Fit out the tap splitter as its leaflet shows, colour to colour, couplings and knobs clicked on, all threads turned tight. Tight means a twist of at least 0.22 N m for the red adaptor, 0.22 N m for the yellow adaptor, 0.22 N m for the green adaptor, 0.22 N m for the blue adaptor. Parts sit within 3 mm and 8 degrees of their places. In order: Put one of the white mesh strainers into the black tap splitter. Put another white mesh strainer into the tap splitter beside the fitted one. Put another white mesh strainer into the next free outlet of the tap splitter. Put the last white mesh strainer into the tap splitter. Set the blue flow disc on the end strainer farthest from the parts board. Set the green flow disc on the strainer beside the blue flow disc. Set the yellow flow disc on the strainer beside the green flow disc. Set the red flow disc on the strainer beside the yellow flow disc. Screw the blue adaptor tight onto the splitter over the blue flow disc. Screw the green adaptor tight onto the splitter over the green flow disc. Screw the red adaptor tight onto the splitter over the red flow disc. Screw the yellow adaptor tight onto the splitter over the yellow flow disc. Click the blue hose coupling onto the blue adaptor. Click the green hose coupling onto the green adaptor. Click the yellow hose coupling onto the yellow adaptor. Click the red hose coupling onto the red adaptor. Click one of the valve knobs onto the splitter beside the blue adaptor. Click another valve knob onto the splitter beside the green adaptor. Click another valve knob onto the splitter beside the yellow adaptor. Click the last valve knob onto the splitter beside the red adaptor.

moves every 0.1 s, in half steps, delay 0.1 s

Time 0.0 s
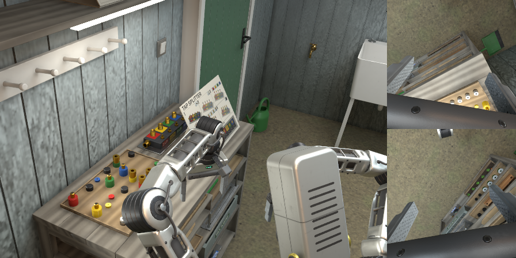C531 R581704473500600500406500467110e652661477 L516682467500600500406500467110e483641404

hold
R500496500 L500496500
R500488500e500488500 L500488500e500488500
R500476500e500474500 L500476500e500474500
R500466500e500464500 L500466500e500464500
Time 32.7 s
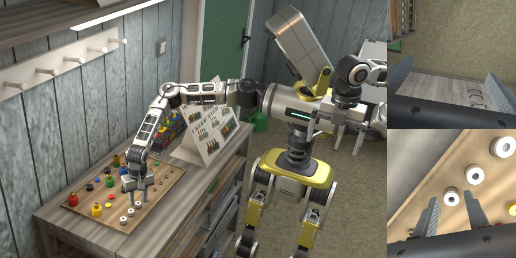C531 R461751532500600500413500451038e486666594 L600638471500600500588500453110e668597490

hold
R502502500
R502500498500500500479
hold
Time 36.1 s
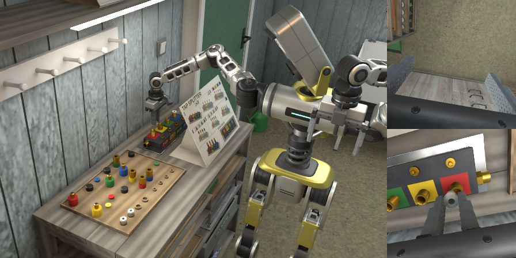C531 R469731654500600500456500410021e533646655 L600639471500600500588500453110e668597490

R544500602
R542500598
R534498581
R525498560
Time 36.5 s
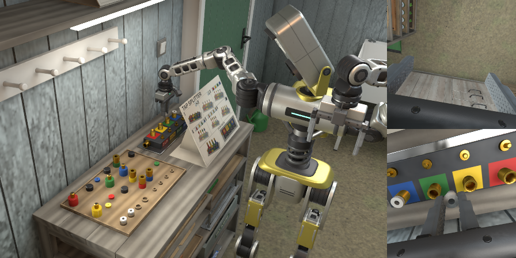C531 R478731676500600500456500410021e542649658 L600638471500600500588500453110e668597490

R514500532
hold
hold
hold
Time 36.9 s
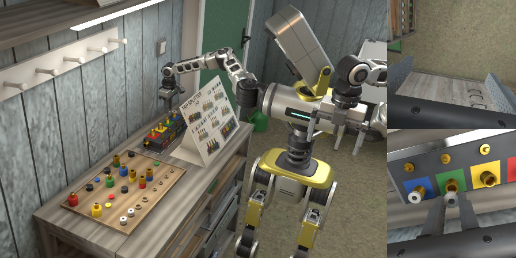C531 R480731682500600500456500410021e544650658 L600639471500600500588500453110e669597490

hold
hold
R498500500
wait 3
R500514500
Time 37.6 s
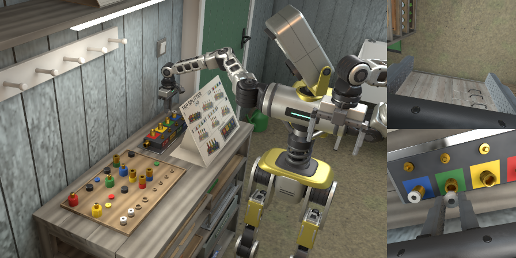C531 R480731682500600500456500410021e543650658 L600639471500600500588500453110e668597490

R500530500
R498530500
R500524500
R500520500
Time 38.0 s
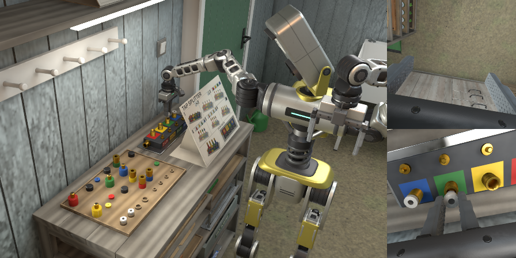C531 R480736682500600500456500410021e542653658 L600638471500600500588500453110e668597490

R500518500
R500516500
R500512500
hold
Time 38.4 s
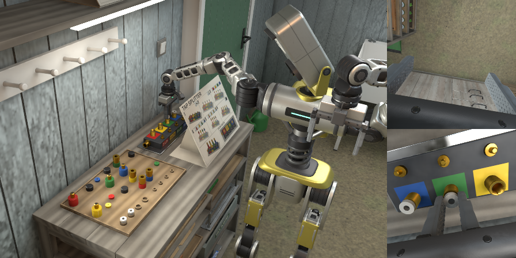C531 R480740682500600500456500410021e542655658 L600639471500600500588500453110e668597490

hold
hold
R500500500500500500513
hold
hold
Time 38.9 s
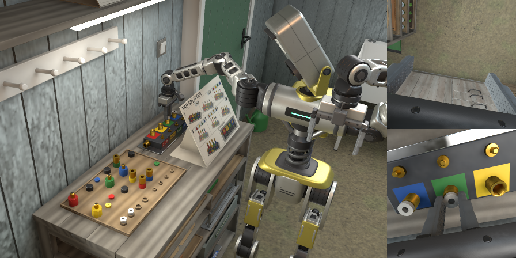C531 R480741682500600500456500410023e542656658 L600639471500600500588500453110e668597490

hold
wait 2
R499478496500500500504
R496458487
R484462464
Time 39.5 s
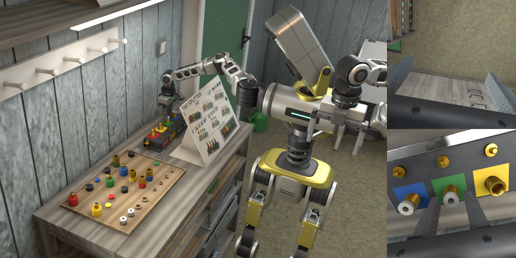C531 R480739681500600500456500410038e542655658 L600638471500600500588500453110e668597490

R472480436498502500500
R462494413498506500500
R458502402500510500500
R458506398500510500500
